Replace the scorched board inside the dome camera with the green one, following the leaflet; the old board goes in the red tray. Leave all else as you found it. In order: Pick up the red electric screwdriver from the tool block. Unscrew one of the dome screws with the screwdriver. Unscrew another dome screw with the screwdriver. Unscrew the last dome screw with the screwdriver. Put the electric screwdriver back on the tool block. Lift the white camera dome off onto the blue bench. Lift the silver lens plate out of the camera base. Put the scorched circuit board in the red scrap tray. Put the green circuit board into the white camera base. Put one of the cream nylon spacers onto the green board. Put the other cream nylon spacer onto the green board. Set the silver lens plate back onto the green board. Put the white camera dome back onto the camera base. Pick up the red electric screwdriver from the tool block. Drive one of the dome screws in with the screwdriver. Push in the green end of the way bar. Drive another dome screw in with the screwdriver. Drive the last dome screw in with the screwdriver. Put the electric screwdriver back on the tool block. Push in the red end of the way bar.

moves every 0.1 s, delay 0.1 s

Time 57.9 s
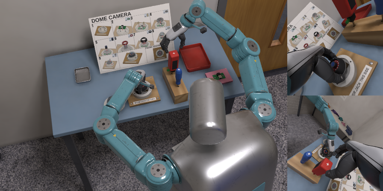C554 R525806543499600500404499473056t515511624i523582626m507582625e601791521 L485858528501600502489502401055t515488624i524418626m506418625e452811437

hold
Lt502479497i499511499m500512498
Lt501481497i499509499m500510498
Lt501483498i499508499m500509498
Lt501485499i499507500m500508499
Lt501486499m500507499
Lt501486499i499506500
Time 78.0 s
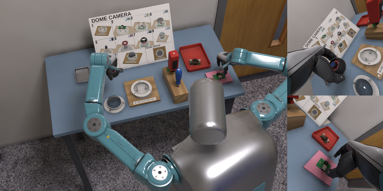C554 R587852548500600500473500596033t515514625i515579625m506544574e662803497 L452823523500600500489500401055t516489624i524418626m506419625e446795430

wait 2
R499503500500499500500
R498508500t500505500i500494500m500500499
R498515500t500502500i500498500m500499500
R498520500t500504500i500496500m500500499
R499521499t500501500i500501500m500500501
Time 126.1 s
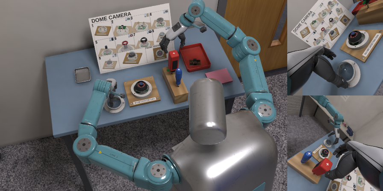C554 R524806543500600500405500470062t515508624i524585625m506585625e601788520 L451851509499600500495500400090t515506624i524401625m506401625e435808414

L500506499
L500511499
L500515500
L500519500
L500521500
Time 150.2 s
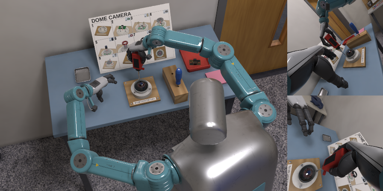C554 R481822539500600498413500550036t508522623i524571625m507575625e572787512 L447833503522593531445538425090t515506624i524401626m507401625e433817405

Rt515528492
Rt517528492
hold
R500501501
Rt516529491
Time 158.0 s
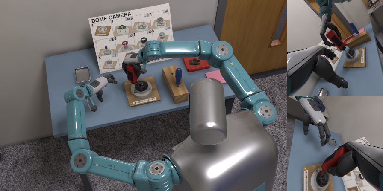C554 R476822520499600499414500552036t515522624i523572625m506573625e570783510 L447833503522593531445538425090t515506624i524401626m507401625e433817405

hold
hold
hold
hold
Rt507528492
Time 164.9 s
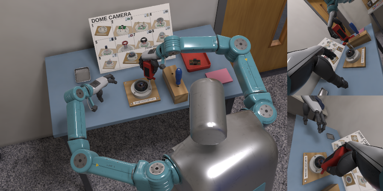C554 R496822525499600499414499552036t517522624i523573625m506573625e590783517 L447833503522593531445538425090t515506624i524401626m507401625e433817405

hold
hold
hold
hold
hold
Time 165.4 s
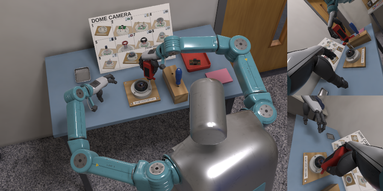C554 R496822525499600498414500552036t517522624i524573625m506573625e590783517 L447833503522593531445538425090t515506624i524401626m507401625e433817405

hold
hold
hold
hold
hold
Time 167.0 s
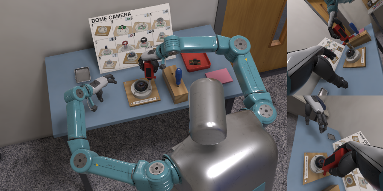C554 R496822525499600498413500550036t508522624i524570625m508575625e590784518 L447833503522593531445538425090t515506624i524401626m507401625e433817405

R501501502500497499500t521530490
R501501501500492499500
R501500501500490499500
R500500500500489499500
R500499500500489500500
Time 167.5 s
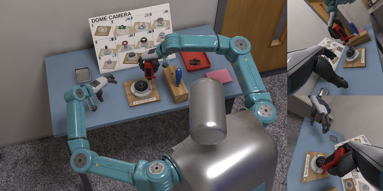C554 R496822525500600498408500538037t513522624i524572625m507574625e590785518 L447833503522593531445538425090t515506624i524401626m507401625e433817405

R500499499500489500500
R500498499500494500500
R499496499t511529490i498485496m499486495
R500495498
R500493498500501500500
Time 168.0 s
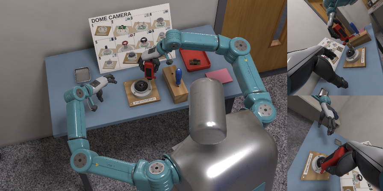C554 R496822526500600498403500523036t519521624i523572625m506573625e590788519 L447833503522593531445538425090t515506624i524401626m507401625e433817405

R500492499
R500491499
R500489499
R500487499t508529491
R500484499t498529491i499486497
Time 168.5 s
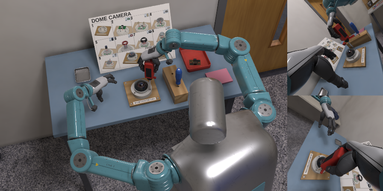C554 R496822525501600498403501522036t520521624i523572625m506573625e590788519 L447833504523593530445538425090t515506624i524401626m507401625e433817405

R500479499500503500500e498486496
R500476499500510500500e497483495
R500488500499516499500e497484495
R499490502500516499500
R500490501500514500500
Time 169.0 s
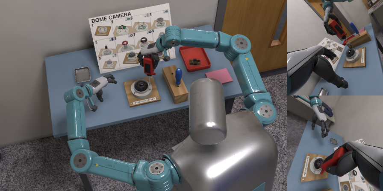C554 R496813525500600498407501537036t518522624i523573625m505573625e589781517 L447833503522593531445538425090t515506624i524401626m507401625e433817405

R500491500500513500500
R500492501500512500500t501528492
R499491502500512500500
R499491502500512500500
R499491501500512500500
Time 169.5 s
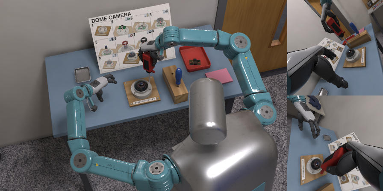C554 R495809526499600498418501558036t518521625i523572625m505573625e588776515 L447833503522593531445538425090t515506624i524401626m507401625e433817405

R499490501501513499500
R499490502501513499500t502529491
R499491502500513500500
R499492503500512500500
R498492503500512500500
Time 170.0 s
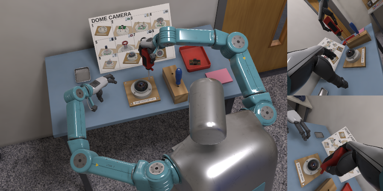C554 R495804527499600498434501575036t519522625i523573625m505573625e584772511 L447833503522593531445538425090t515506624i524401626m507401625e433817405

R497491504500512500500
R497492504500512500500
R498492504501512500500
R497493504501513500500e489492490
R495495507500516500500e484494488
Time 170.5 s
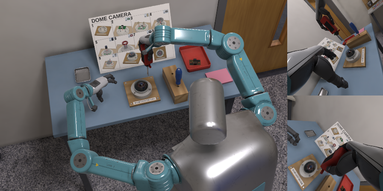C554 R494801529499600498452501588036t519522625i523573625m505573625e578769508 L447833503522593531445538425090t515506624i524401626m507401625e433817405

R494498509500517500500e481498488
R496505507500513500500e486500492
R498509504501508500500
R500509501
R500507500500501500500
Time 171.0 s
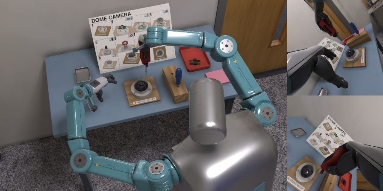C554 R491803533499600499473501596036t519522625i523573625m505573625e571768503 L447833503522593531445538425090t515506624i524401626m507401625e433817405

hold
R500501500t503529491m500487496
hold
hold
hold
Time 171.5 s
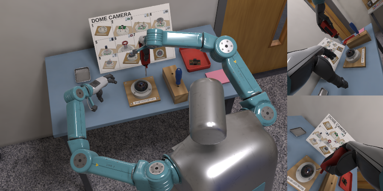C554 R491804533499600499473501596036t520522625i523573625m506572625e571769504 L447833503522593531445538425090t515506624i524401626m507401625e433817405

L502497500501500500500
L506493500502499499500
L514492501504496498500
L523492502507494497500
L531494503510493496500
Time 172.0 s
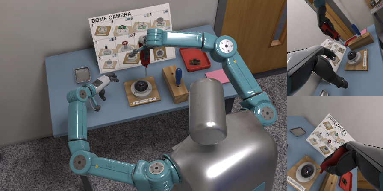C554 R491804533499600499473501596036t521522625i523573625m506572625e571769504 L451830504523591535449542425090t515506624i524401626m507401625e433817404

L536495503511491495500
Rt500529491 L539497503513490494500
L539498503514490493500e499506485
L538500503513491493500e501507492
L537499504512492494500e506520500
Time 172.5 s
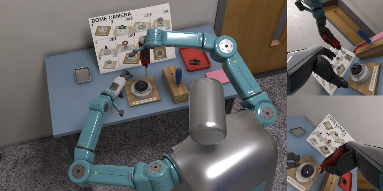C554 R491804533499600499473501596036t520522625i523573625m506572625e571769504 L470828506523578558467562429090t515506624i524401626m507401625e432822395

L537500504511493495500e514537508
L534500506510493495500
L526499508508494496500
L519499511505496498500
L512500511503498499500
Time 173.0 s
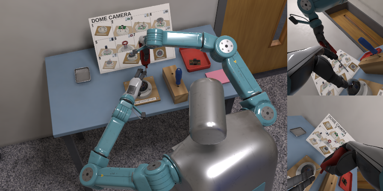C554 R491804533499600499473501596036t520522625i523573625m506572625e571769504 L487827510522565572481576438090t515506624i524401626m507401625e439839399

L507501508501499500500
L503500504
L501500502
hold
hold
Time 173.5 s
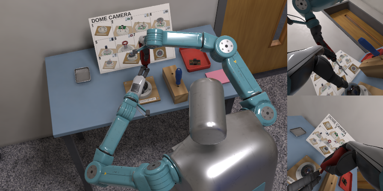C554 R491804533499600499473501596036t520522625i523573625m506572625e571769504 L490827513521564574482577438090t515506624i524401626m507401625e443843403

hold
L498501502
L496502504
L496501505
Rt499529491 L497500506
L499500507
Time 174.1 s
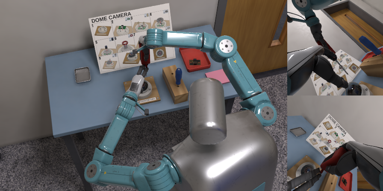C554 R491804533499600499473501596036t520522625i523573625m506572625e571769504 L488828514521564574482577439090t515506624i524401626m507401625e443842404

L499500507i499499499
L498500505
L499500502
Lm499499500
L500500501
Lm499498500
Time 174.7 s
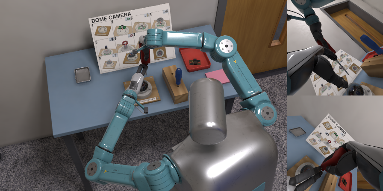C554 R491804533499600499473500596036t519522625i523573625m506573625e571769504 L488828517522564574482577439090t515506624i523401625m507402625e443842406

hold
Lm498498500
L500500497
L500500492m498497500
R500497498499498500500 L494500487498501501500
R501495500500497500500 L487500485495503502500m500499500
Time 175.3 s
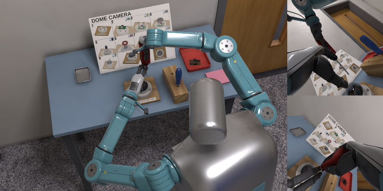C554 R491804533499600499473501596036t519522625i523573625m506573625e571769504 L488828515521564574481577439091t515506624i523401625m505400625e443842405

R504493502500494500500 L477500487492506504500m501501500
R506493502500491500500 L468500490490508504500
R508493503500489500500 L462499492489508504500e480450487
R510494503500487500500 L462499493488508505500e491472495
R512495504499485500500 L465499493488509505500
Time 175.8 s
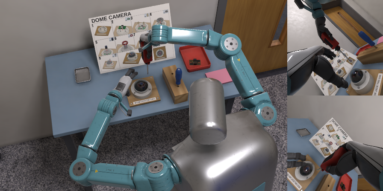C554 R494801533499600499459501591036t519522625i523573625m506573625e576768506 L473829509523576560469564430091t515506624i523401625m506400625e432822397

R513496505499483500500 L465500493488510505500
R514497505500482500500 L464501493488510506500
R514497505500481500500 L466502493489509505500
R514498505499481500500 L470504494490508504500
R513499505499481500500 L475506496492506504500
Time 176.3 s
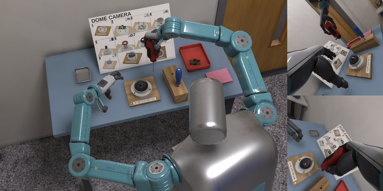C554 R501800536500600498432501573036t519522625i523573625m506573625e587771512 L454830505524589539451546426091t515506624i523401625m506400625e432817400

R513500504500481500500 L481506497494504503500
R513500504500481500500e515506506 L489506498496502502500
R513499504500481500500 L495505499
R513500505499481500500
R513501505499481500500 L499501500
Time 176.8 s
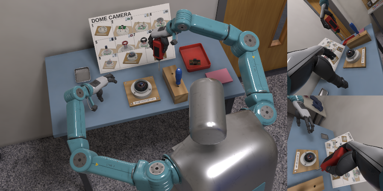C554 R508800538500600498411501545036t519522625i523573625m506573625e596776516 L447833503522593531445538425091t515506624i523401625m506400625e433816405

R512501505500481500500
R512501504500481500500
R513501504500481500500
R513502504500481499500
R513503505500481499500
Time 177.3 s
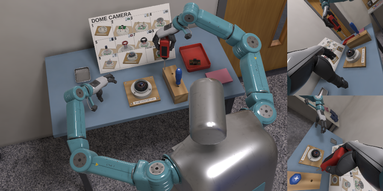C554 R515801540501600498401501512036t519522625i523573625m506573625e600781518 L447833504522593531445538425091t515506624i523401625m506400625e433816405

R513504504499481500500
R514504504499482500500
R514505505500483500500
R512506504500484500500
R509508503500487499500e497501500
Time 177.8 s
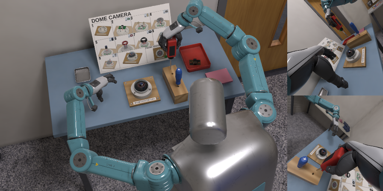C554 R522804543502600498402501479036t519522625i523573625m506573625e600785519 L447833504522593531445538425091t515506624i523401625m506400625e433816405

R505509501500491499500
R502510500500494500500
R501509501500497500500
R500506501t501528491
R500502500
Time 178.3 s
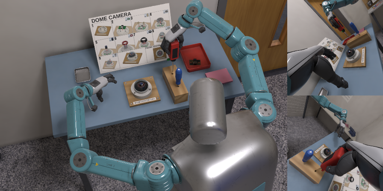C554 R524810544502600498406502467036t519522625i523573625m506573625e599788520 L447833504522593531445538425091t515506624i523401625m506400625e433816405

hold
hold
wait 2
R500504499500502501500
R501508499501503501500
R501509500
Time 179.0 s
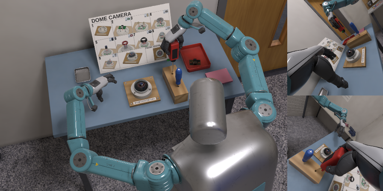C554 R524811544502600499405501468036t520522624i523573625m506573625e600789520 L447833503522593531445538425091t515506624i523401625m506400625e433816405

R500507500
R500507500
R500508500
R500512500
R500515500
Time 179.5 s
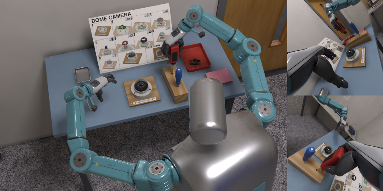C554 R524816544502600499405501469036t520522624i523573625m506573625e602792521 L447833504522593531445538425091t515506624i523401625m506400625e433816405

R500519500
R500521499
R500518499
R500514500
R500510500e504502500
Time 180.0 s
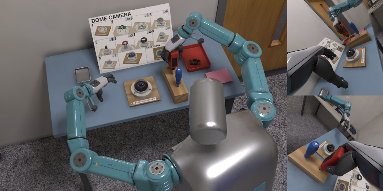C554 R524826544502600499405501469036t520522624i523573625m506573625e605797522 L447833504522593531445538425091t515506624i523401625m506400625e433816405

R500508500
hold
hold
hold
R500500500t501522494i499489497m500490497
Rt500507498i500496499m500497499
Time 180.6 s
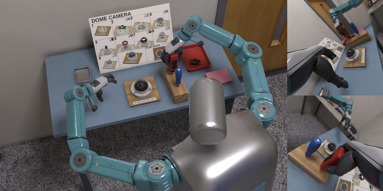C554 R524829544502600499405501469036t520522624i523573625m506573625e605798522 L447833503522593531445538425091t515506624i523401625m506400625e433816405

Rt500499500i500501500m500501500
Rt500499500i500501500m500501500
Rt500499500i500502500m500502500
Rt500499500i500502500m500502500
Rt499494500i500506500m500506500
Rt497491500i500508500m500508500
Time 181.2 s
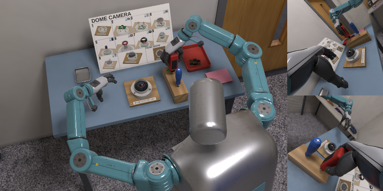C554 R524829544501600499405501469042t520519624i523576625m506575625e605798522 L447833503522593531445538425091t515506624i523401625m506400625e433816405

Rt496493500i500506500m500505500
Ri500502500
Rt498499500m501500500
Rt499500500
hold
hold
